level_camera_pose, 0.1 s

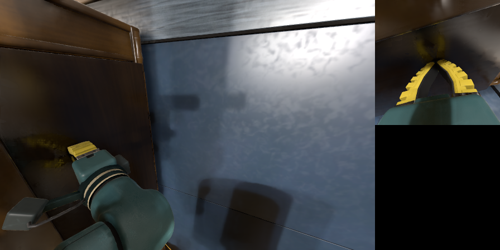R -246 161 239, -80 -8 60, 7 -100 -5, 0. Base. Camera 1879, 0 37 93, 100 0 0
R439540310420492560507400495000 B500500500

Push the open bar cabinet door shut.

R438540310420492560507400495000
